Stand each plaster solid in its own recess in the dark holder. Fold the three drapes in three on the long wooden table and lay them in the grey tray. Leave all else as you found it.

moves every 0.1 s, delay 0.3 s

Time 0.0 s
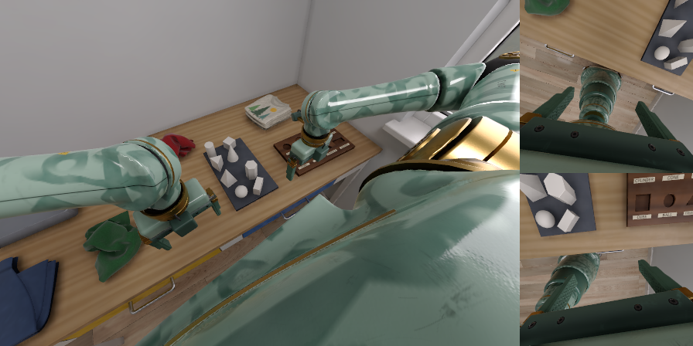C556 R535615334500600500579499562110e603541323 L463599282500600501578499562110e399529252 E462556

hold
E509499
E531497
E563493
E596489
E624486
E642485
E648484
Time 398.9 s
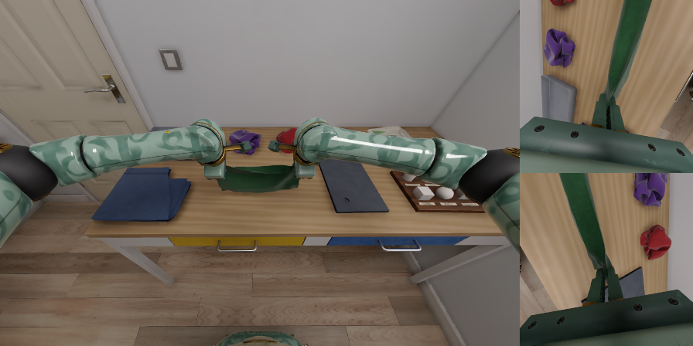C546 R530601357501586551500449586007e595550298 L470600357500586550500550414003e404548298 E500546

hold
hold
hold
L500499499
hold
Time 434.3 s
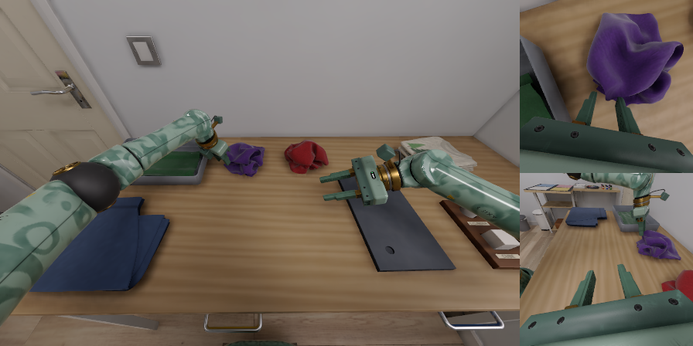C546 R542592325411544512500475597040e627566256 L465619383522593529580500440034e424561300 E500546

L504510504
L504509503501501500500
L503506501
L501503501
L500500500500500500497
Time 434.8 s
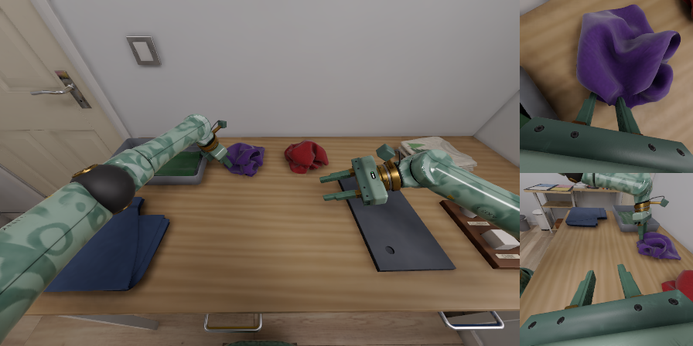C546 R542592325411544512500475597040e627566256 L467624385528592527570500428034e431563301 E500546

L500499500500500500508
hold
hold
hold
hold
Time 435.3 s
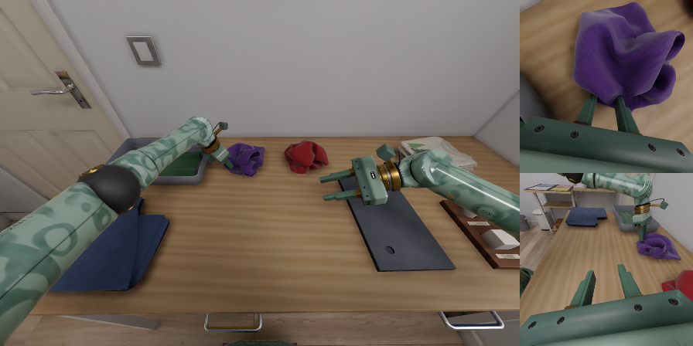C546 R542592325411544512500475597040e627566256 L468625385528592528570500428032e432563301 E500546

L500500499
L500501499
L500502500
L500502500
hold
L499502499
L498502498
L497502496
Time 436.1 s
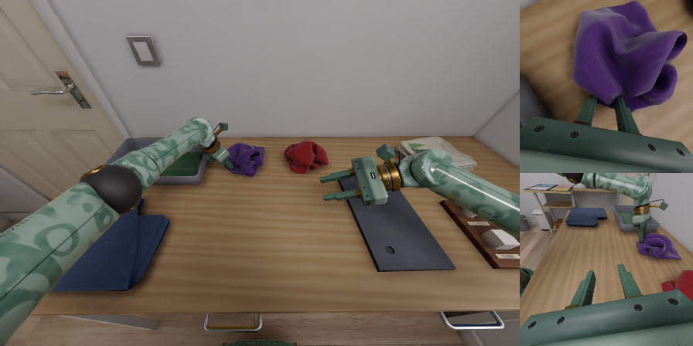C546 R542592325411544512500475597040e627566256 L468626385528592528570500428032e433563301 E500546

L496502495
L495502494
L495502493
L494502493
L494502493
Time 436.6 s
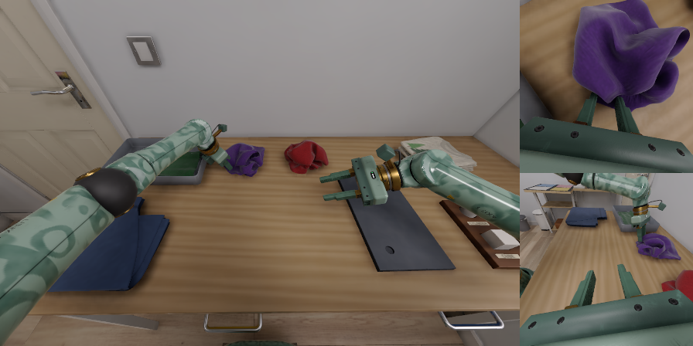C546 R542592325411544512500475597040e627566256 L466626384528592528570501428032e429565300 E500546

L495502493
L495502493
L495502494
L496502495
L497502497
